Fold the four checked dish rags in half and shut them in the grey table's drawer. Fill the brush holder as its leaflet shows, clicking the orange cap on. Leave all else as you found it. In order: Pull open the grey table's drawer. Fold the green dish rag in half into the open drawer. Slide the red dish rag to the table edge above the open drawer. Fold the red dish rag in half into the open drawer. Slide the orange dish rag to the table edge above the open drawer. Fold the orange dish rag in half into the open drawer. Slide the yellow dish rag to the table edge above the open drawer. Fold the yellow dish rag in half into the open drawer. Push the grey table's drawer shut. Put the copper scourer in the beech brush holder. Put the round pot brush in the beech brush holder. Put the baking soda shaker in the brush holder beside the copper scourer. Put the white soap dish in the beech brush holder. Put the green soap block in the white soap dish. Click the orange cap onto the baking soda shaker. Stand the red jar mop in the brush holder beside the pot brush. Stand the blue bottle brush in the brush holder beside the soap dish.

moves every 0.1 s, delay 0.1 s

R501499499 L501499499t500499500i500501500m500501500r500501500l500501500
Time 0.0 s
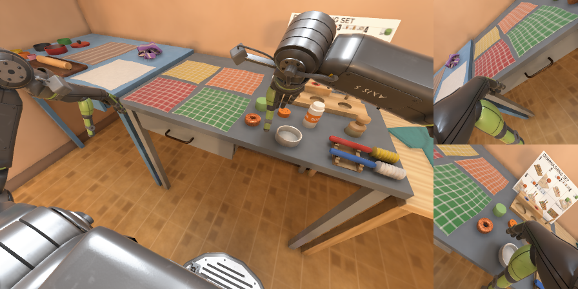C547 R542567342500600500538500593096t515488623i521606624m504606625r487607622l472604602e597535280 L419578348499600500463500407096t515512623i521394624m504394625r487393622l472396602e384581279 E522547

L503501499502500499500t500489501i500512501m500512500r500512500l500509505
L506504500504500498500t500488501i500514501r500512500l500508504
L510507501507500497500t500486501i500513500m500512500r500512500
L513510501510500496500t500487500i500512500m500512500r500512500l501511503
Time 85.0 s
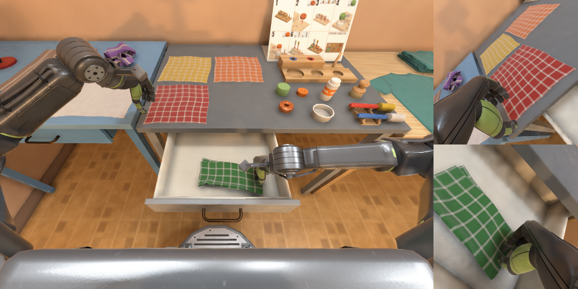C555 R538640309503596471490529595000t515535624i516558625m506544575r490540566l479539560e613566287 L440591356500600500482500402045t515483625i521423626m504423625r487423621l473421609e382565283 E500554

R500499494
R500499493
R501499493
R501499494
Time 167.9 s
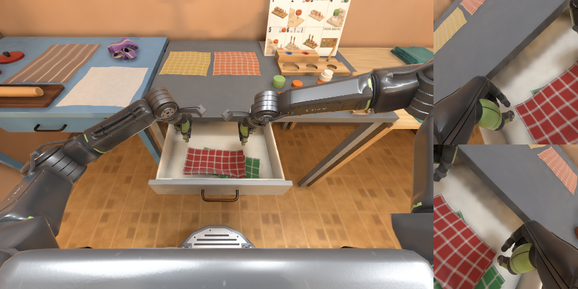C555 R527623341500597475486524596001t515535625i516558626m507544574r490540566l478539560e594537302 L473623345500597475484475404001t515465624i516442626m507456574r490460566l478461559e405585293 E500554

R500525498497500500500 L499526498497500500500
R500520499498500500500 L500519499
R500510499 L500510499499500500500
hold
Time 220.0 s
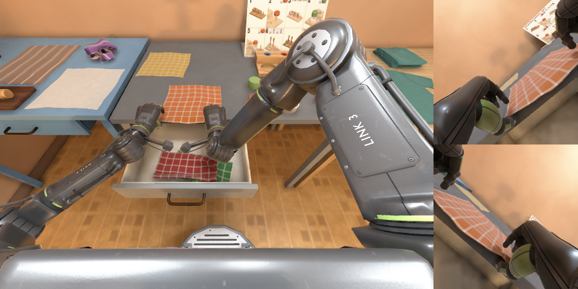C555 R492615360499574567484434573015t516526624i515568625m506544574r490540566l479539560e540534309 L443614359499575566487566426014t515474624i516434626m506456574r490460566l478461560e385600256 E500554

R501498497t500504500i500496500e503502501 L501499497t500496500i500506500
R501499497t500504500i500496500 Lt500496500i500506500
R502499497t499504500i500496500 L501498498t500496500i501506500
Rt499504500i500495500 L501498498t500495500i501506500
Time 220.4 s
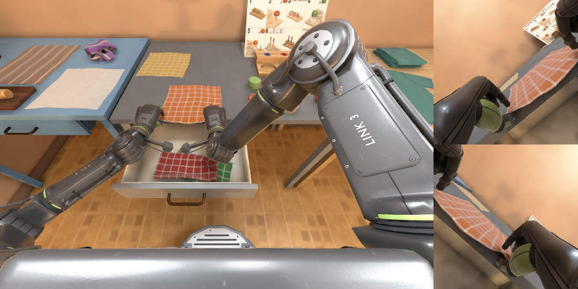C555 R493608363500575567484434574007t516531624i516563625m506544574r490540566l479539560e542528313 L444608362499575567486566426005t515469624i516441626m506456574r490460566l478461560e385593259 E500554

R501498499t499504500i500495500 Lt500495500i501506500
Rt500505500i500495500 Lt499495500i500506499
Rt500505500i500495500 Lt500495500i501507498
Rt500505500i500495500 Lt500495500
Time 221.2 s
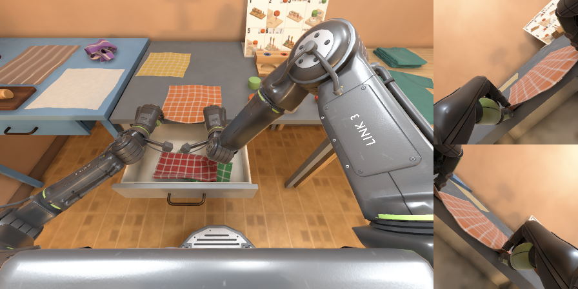C555 R493608362500574567484434573000t515540625i516554626m506544574r490540566l479539560e542528313 L444608362499575566486566426000t515461626i517447626m506456574r490460566l478461560e385593259 E500554

Rt502519492i504480492m500500497r500500497l500500498 Lt503472488i505527487m500500497r500500497l501500497
Rt504529486i506470485 Lt504464483i507534481m500500497
Rt504533484i507468483m500500497r500500497l501500497 Lm500500497r500500497l501500497
Rt504532484m500500497r500500497 L501499499m500500497r500500497l501500497
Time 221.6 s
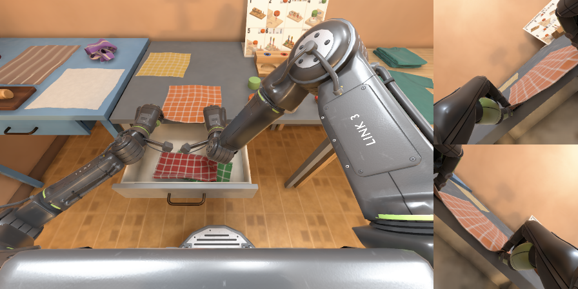C555 R493608362500574567484434573000t515541625i517551625m506544572r490540564l479539558e542528313 L444608362499575566486566426000t514460626i516448626m506456571r490460563l479461557e385593259 E500554

Rm500500497r500500497l501501497 Lm500500497r500500497
Rm500500497r500500497 Lm500500497r500500497l500500498
Rm500500497r500500497l500500498 Lm500500497r500500497l500500498
Rm500500497r500501497l500500498 Lm500500497l500499498
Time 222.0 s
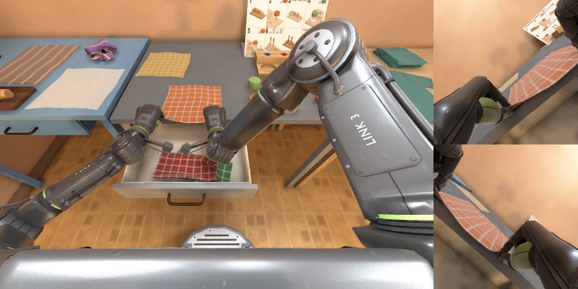C555 R493608362500574567484434573000t514541625i517551625m506544568r490540560l479540555e542528313 L444608362499575566486566426000t514459626i516448626m506456567r491460560l479461554e385593259 E500554

Rm500500497l500500498 Lm500500497r500499498
Rm500500497r500501498l500501498 Lm500500497l500499499
Rm500501498 Lm500499498l500499499
Rm500501498r500501499l500501499 Lr499499499
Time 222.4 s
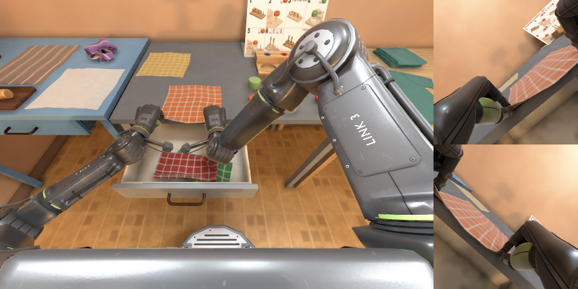C555 R493608362500574567484434573000t514541625i517550625m506544564r490541557l479541552e542528313 L444608362499575566486566426000t514459626i516448626m506456563r491460557l479460552e385593259 E500554

R501498499l500501499 L501498499l500499499
R501495499r499501499e504499500 L501495499r499499499
R501491498499501500500r499501499e510499501 L502490499r500498499
R501486498e514496501 L502486498499500501500
R502483498498500500500e516494500 L502483498498501501500
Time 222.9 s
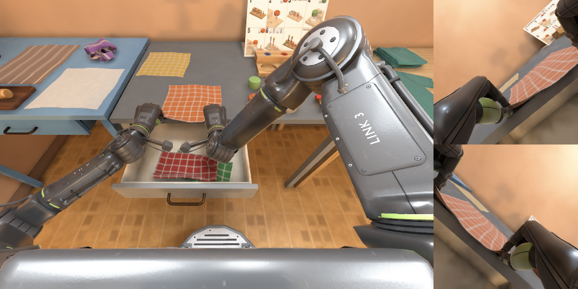C555 R494610361500575566485435574000t514541625i517550625m506545562r490542556l478542551e544531312 L445610361500575566486566426000t514459625i516448626m506455563r490458556l478459551e385597260 E500554

R502481498e519494500 L502481498498501500500
R501479498498500501500e522496500 L502479498498500500500
R501478498498500501500e521496499 L502478497498500500500
R502479498498500500500e520497499 L502479497498500500500
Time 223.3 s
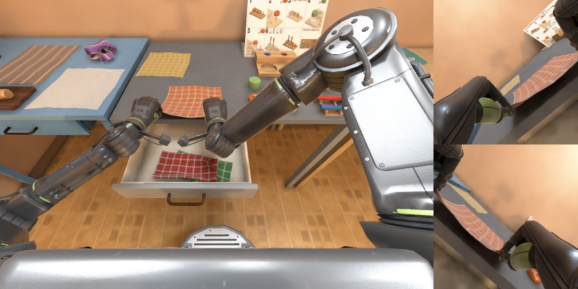C555 R494603360500577564485437576000t514541625i517550625m506545562r490542556l478542551e552529312 L445603361500577564485564424000t514458625i516448626m506455563r490457556l478459551e383593263 E500554

R502479498498500500500e519498499 L502479497498500500500
R502479498 L502479498
R502479497499500500500 L502479497499500500500
R501478497498500500500 L502478497498500501500
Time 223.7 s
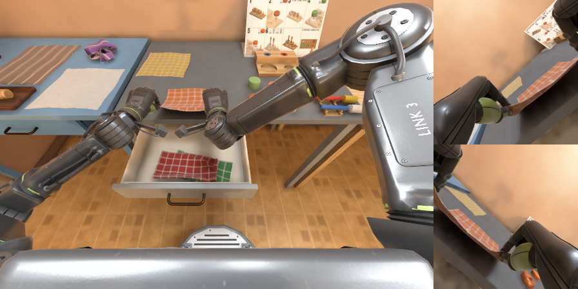C555 R494590361500579562485439578000t514541625i517550625m506545562r490542556l478542551e560523312 L446590361500578562486561422000t514458625i516448626m506455563r490457556l478459551e382585266 E500554

R501479497 L502478497
R502479497499500501500 L503478497498501500500
R502479497498500500500 L503479497
R502478497 L502478497499500500500
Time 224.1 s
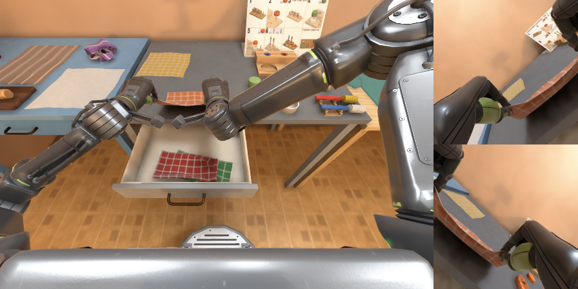C555 R494582360500580560485441579000t514541625i517550625m506545562r490542556l478542551e563516310 L446582360500580560485559421000t514458625i516448626m506455563r490457556l478459551e382581270 E500554

R502478497499500500500 L502478496499500500500
R502479497498500500500 L502479496498500500500
R502479496 L503479496
R502479496499500500500 L503478496498500500500
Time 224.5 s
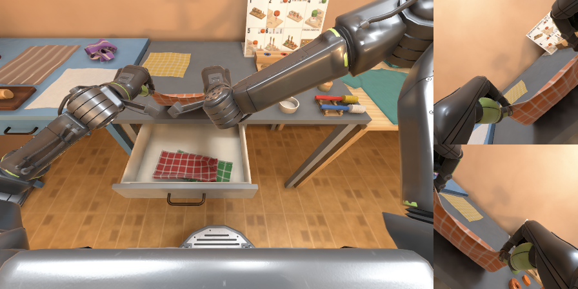C554 R498577357500582558485443581000t513541625i517550625m506545562r490542556l478542551e568515304 L449577357500581558485558420000t514458625i516448626m506455563r490457556l478459551e385581273 E500554

R502478496498500501500 L502478496
R502477496 L502477496499500500500
R502475496499500500500 L503475496498500501500e502486513
R503475495 L503474495
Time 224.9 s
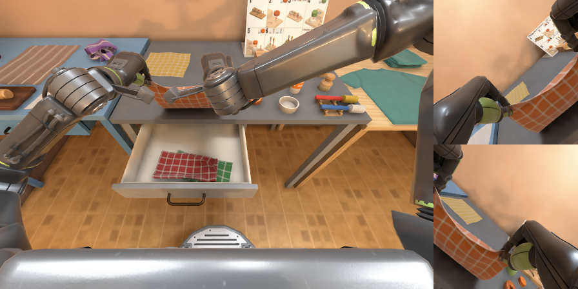C554 R498568356500583556485445582000t513541625i517550625m506545562r490542556l478542551e571509301 L450568356500583556485556418000t514458625i516448626m506455563r490457556l478459551e386578277 E500554

R503473495498500500500 L503473495499500500500
R503474495 L503474495498500500500
R503476495499501500500 L503476495
R504480495499501500500 L503480495499500500500
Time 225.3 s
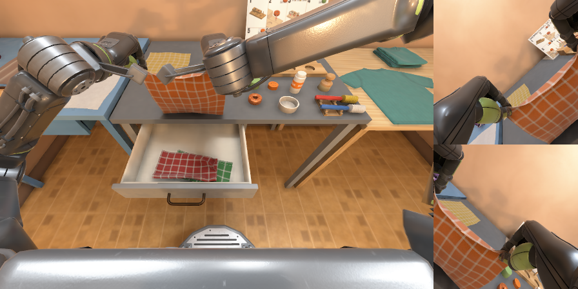C555 R494559352499584554484447583000t513541624i517551625m506545562r490542556l478542551e571505295 L447559352499584554485554417000t512457625i517448626m506455563r490457556l478459551e384573280 E500554

R504485495498500500500 L503485494499500500500
R504491495498500500500 L504490494498500500500
R504500495497500500500 L504500495496500500500
R504510495495500500500 L504509496495500500500
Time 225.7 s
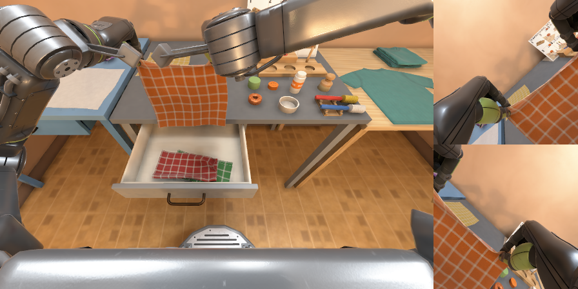C555 R496553350500585552484449584000t513541624i517550625m506545562r490542556l478542551e573502292 L448553350499585552485552416000t509457625i517450625m506455563r490457556l478459551e386570284 E500554

R504518496494500500500 L504518497494500500500
R504521497494500500500 L504522497494500500500
R503522498494500500500 L503522497494500500500
R502520498495500500500e499506505 L501519498495499500500
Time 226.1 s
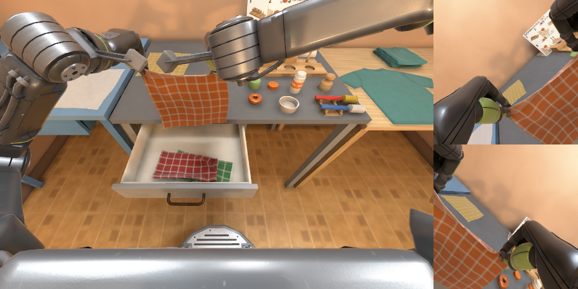C555 R497560349500589545484456588000t513541624i517551625m506545562r490542556l478542551e574505294 L449560348500589545486545412000t509457625i517450625m506455563r490457556l478459551e387572284 E500554

R502519498495500500500 L501518499495499500500
R501519498495500500500 L501518499495500500500
R501519499495500500500 L501518499495500500500
R501518500495500500500 L501519499495500501500
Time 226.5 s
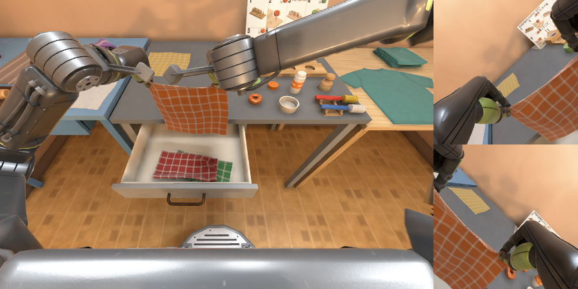C555 R497569348500593538484463591000t513542624i517551625m506545562r490542556l478542551e573508296 L449569348500592538486538408000t509457625i517450625m506455563r490457556l478459551e386575282 E500554

R501517499495500500500 L501517499496500501500
R501515499496500500500 L501515499496500500500
R501512499497501500500 L501511499497500500500
R501508499 L501508499498500500500
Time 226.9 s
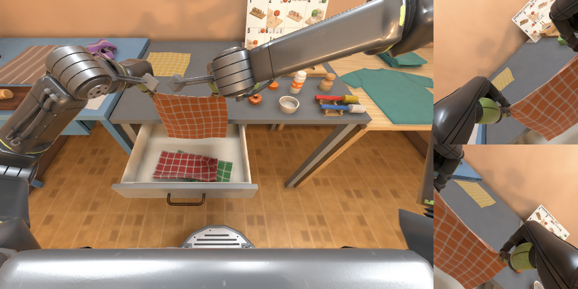C555 R498575350501595531485469594000t513542624i517551625m506545562r490542556l478542551e573510300 L451575350500595532485531406000t509457625i517450625m506455563r490457556l478459551e387575285 E500554

R501504499499500500500
hold
hold
L501499499
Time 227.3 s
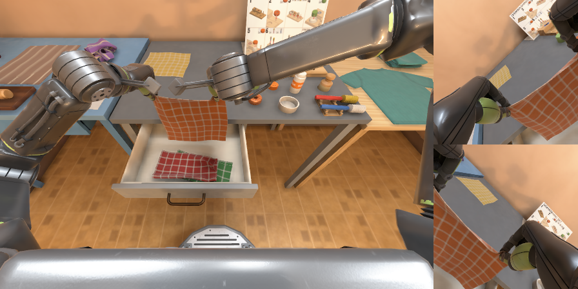C555 R498578350501596529485471595000t513542624i517551625m506545562r490542556l478542551e573511301 L451578350500595530485530406000t509457625i517450625m506455563r490457556l478459551e387576284 E500554

hold
hold
hold
hold
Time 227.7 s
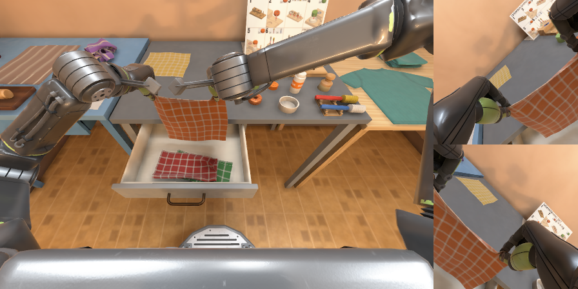C555 R498578350501596529485471595000t513542624i517551625m506545562r490542556l478542551e573511301 L451578350500595530485530406000t509457625i517450625m506455563r490457556l478459551e387576284 E500554

hold
R502501501 L501501502
R502504504 L500504504
R502507506500500501500 L500507505499500500500
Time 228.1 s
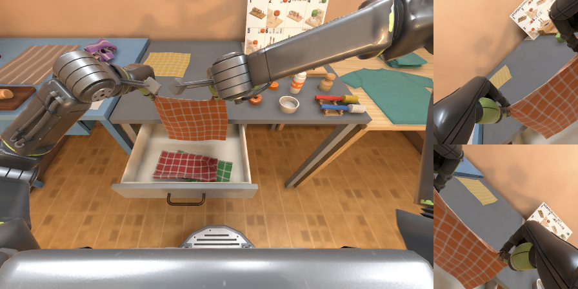C555 R499578351501596529485471595000t513542624i517551625m506545562r490542556l478542551e573511301 L451578351500595530485530406000t509457625i517450625m506455563r490457556l478459551e387577284 E500554

R501509506 L500508506
R502510505 L501510505499500500500
R502511503499500500500 L500511504e498502497
R502511502 L500510502
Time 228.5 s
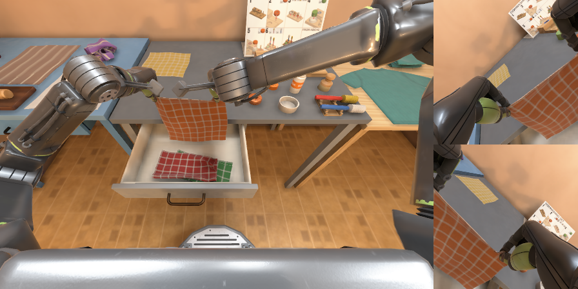C555 R499582354500596529485471595000t513542624i517551625m506545562r490542556l478542551e573514303 L450582354500596528485528405000t509457625i517450625m506455563r490457556l478459551e387578284 E500554

R501510501 L500510501499500500500
R501510498499500501500 L501510498
R502511495 L501510496499500500500
R502510493499500500500 L501510493498500500500
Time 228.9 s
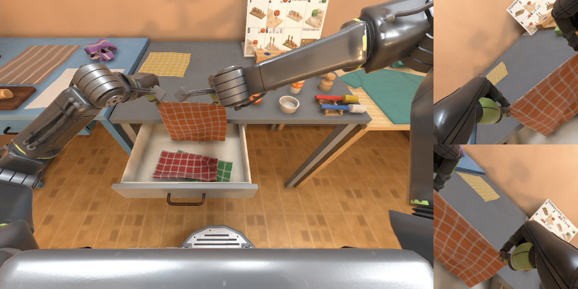C555 R499587354500596527485473595000t513542624i517551625m506545562r490542556l478542551e573517305 L450587354500596527485527405000t509457625i517450625m506455563r490457556l478459551e387579282 E500554

R501509490498500500500 L501509490
R501508489497500500500 L500507488498500500500
R501506488497500500500e498499500 L500506488497500501500
R502505488497500500500 L501506488496500501500
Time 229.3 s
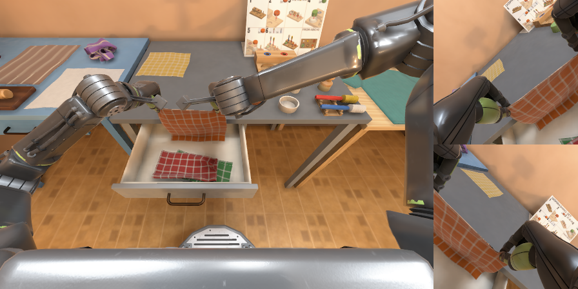C555 R499591351499597525485476596000t513542624i517551625m506545562r490542556l478542551e573519305 L450591351501597525485525404000t509457625i517450625m506455563r490457556l478459551e385581279 E500554

R502505488497500500500 L501506487496500500500
R502506488497500500500 L501506488497500500500
R501506488497500500500 L501506489497500500500
R501507488497500500500 L501506489497500500500
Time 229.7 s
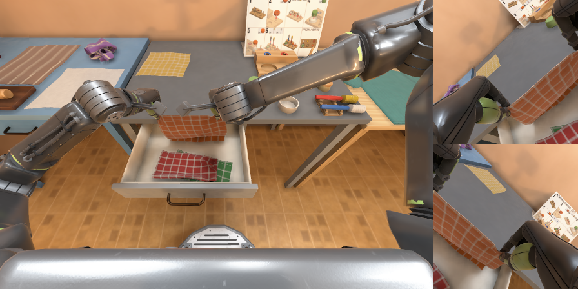C555 R499594346499598520485480597000t512542624i517550625m506545562r490542556l478542551e572519305 L450595346500598520485520403000t509457625i517450625m506455563r490457556l478459551e384581278 E500554

R501507488497500500500 L500507489497500500500
R501508489497500500500 L500507489497500501500
R501507489497500500500 L501507489497500501500
R501507489497500499500 L501507489496500500500
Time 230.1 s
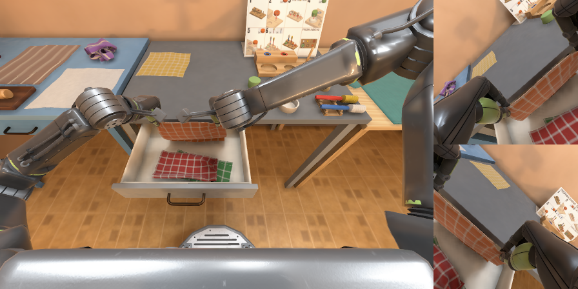C555 R499598341499599516485484598000t512542624i517550625m506545562r490542556l478542551e572520306 L450598341500599516485516402000t509457625i517450625m506455563r490457556l478459551e383582276 E500554

R501508489497500500500 L501508489496500500500
R501508489497500500500 L501508489497500500500
R502508490497500500500 L501508489497500500500
R501508490497500500500 L500507490497500500500
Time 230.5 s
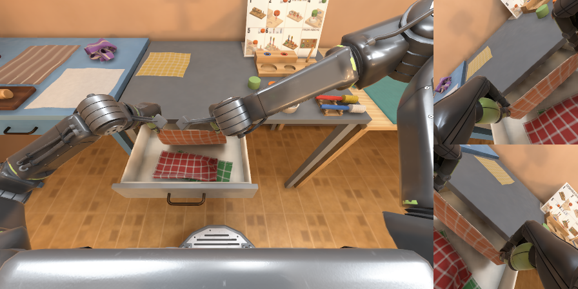C555 R498604334499599511484489598000t512542624i517550625m506545562r490542556l478542551e571524305 L449604334500599511486510401000t509457625i517450625m506455563r490457556l478459551e382584270 E500554

R501508489496500500500 L500507490497500500500
R501508489496500500500 L501508490497500500500
R502508490497500500500 L501509490497501501500
R502509490498500500500 L501508490497501501500
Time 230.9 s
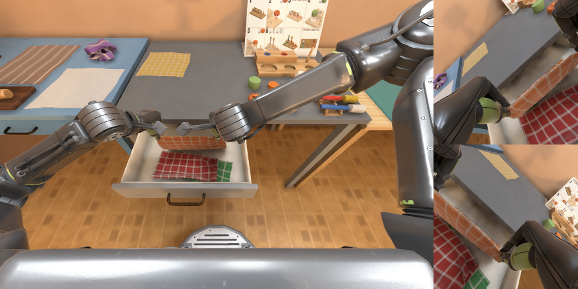C555 R498607330499600506484494599000t512542624i517550625m506545562r490542556l478542551e571526306 L449608329501600506487506401000t509457625i517450625m506455563r490457556l478459551e381585268 E500554

R501509490498500500500 L501508490498500500500
R501509490498500500500 L500509490498500500500
R501509490498500500500 L500509490498500500500
R501508491 L501508491
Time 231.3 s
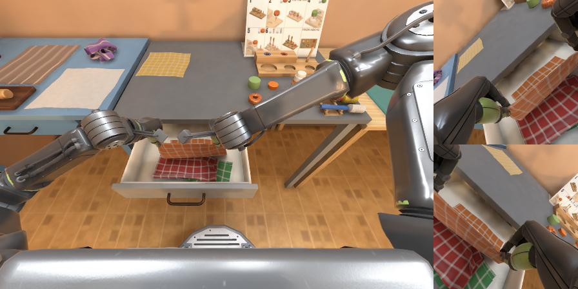C555 R498612326499600503484497599000t512542624i517550625m506545562r490542556l478542551e570528307 L449612325500600503486503401000t509457625i517450625m506455563r490457556l478459551e380586266 E500554

R502507493499500500500 L501507492499500500500
R502506494499500500500 L501505494498500500500
R501504495499500500500 L501504495
R501502497
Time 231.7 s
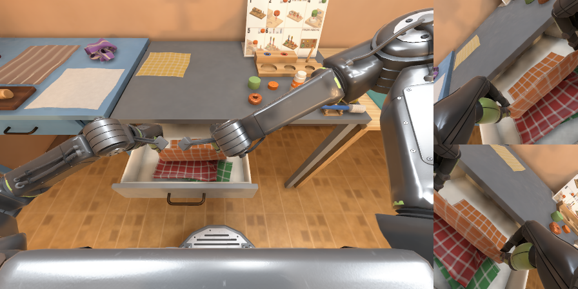C555 R498615323499600501484499599000t512542624i517550625m506545562r490542556l478542551e569531308 L449615322501600500486501401000t509457625i517450625m506455563r490457556l478459551e380586264 E500554

hold
hold
hold
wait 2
R501499498499500500500 L500499498499500501500
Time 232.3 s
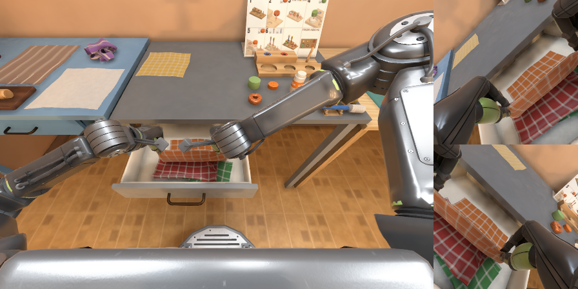C555 R498616322499600501484499599000t512542624i517550625m506545562r490542556l478542551e569531308 L449616322501600500486500401000t509457625i517450625m506455563r490457556l478459551e379587263 E500554

R501498497498500500500 L500499497498500501500
R501498495497500500500 L501498495497500500500
R501498494496500499500 L501498494497500500500
R501498493496500499500 L500498493496500501500
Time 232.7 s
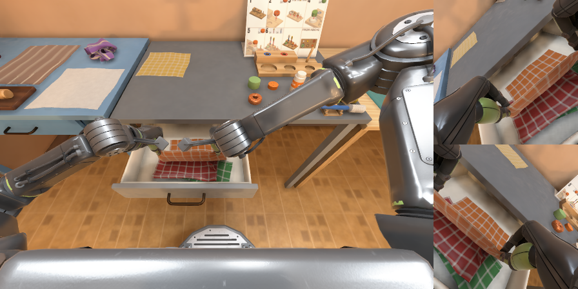C555 R498616321500600497484503599000t512542624i517550625m506545562r490542556l478542551e569531308 L449616320500600497486497401000t509457625i517450625m506455563r490457556l478459551e380586264 E500554

R501498493496500500500 L500498493496500501500
R501498493495500500500 L501497493496500500500
R501498493496500500500e500495499 L501498493496500500500
R501498494497500500500 L500498494497500500500
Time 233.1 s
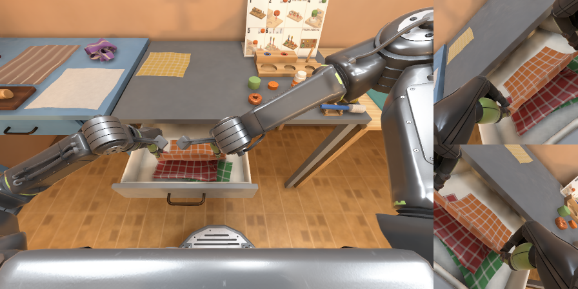C555 R498615318500600490484509598000t512542624i517550625m506545562r490542556l478542551e570530308 L449615317500600491486491401000t509457625i517450625m506455563r490457556l478459551e380586265 E500554

R501499495 L500498496498500500500
R501499498499500500500
L501499499
hold
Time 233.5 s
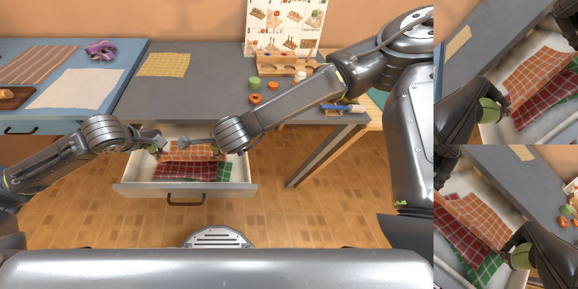C555 R499609320500599488485512598000t512542624i517550625m506545562r490542556l478542551e570523311 L450609320500599488486488402000t509457625i517450625m506455563r490457556l478459551e380579269 E500554

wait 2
R501499500 L500499500
R502500502 L501500502
R502501504 L501500504
R502501504 L501500505
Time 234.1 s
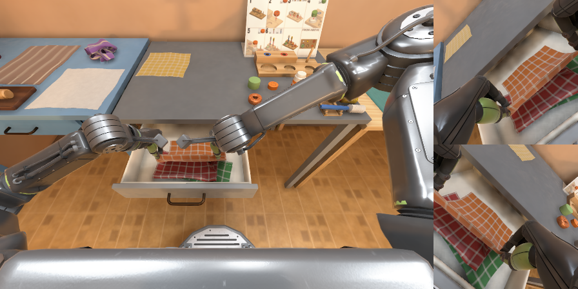C555 R499609321500599488485512598000t512542624i517550625m506545562r490542556l478542551e571523311 L450610321500599488486488402000t509457625i517450625m506455563r490457556l478459551e381580269 E500554

R501500504 L500500505501500501500
R501500504 L500500505
R501501504 L501500505
R502501504501500500500 L501501505501500500500
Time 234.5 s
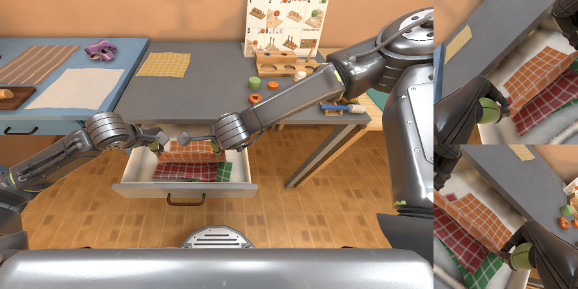C555 R498616320500599488484512598000t512542624i517550625m506545562r490542556l478542551e570530308 L449616319500599489486489402000t509457624i517450625m506455563r490457556l478459551e381586266 E500554

R502500504 L501501504
R502500504 L501500504
R501501504 L501500504501500500500
R501501504501499500500 L501500505
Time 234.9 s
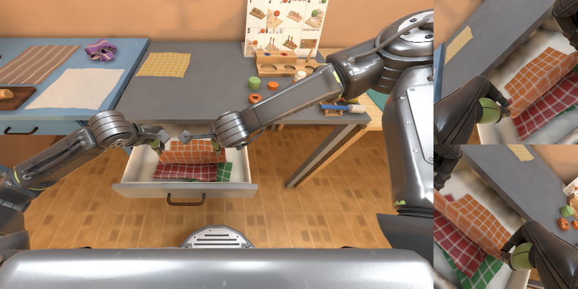C555 R498617322500599489484511598000t512542624i517550625m506545562r490542556l478542551e570530308 L450617322500599490486490401000t509457624i517450625m506455563r490457556l478459551e381587267 E500554

R501501504 L501501505
R502500504 L501500505
R502500504 L501500504501500500500
R502500504 L500500504
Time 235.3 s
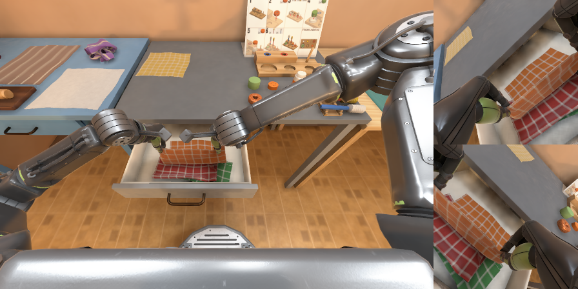C555 R498617324500599490483510598000t512542624i517550625m506545562r490542556l478542551e570531308 L450618324500600490486490401000t509457624i517450625m506455563r490457556l478459551e382588267 E500554

R501501504 L500501505
R501501504501500500500 L501501505501500501500
R501501504 L501500505
R502501504 L501500504501500500500
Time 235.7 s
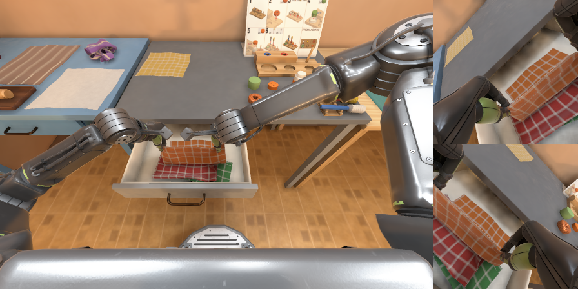C555 R498618326500600490483509598000t512542624i517550625m506545562r490542556l478542551e570532308 L450619326499600492486491401000t509457624i517450625m506455563r490457556l478459551e383588268 E500554

R502501504 L501500504
R501500504 L501501505
R501500504 L501501505
R501501504 L501500505
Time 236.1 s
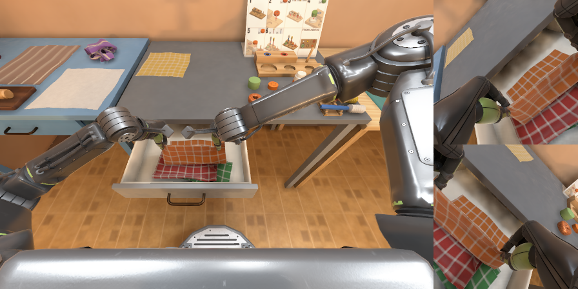C555 R498619328500600491483509598000t512542624i517550625m506545562r490542556l478542551e571532308 L450619329500600492486492401000t509457624i517450625m506455563r490457556l478459551e384589269 E500554

R502501504 L501500505501500500500
R502501503 L501501504
R501501503 L501501504
R501501504 L501501504
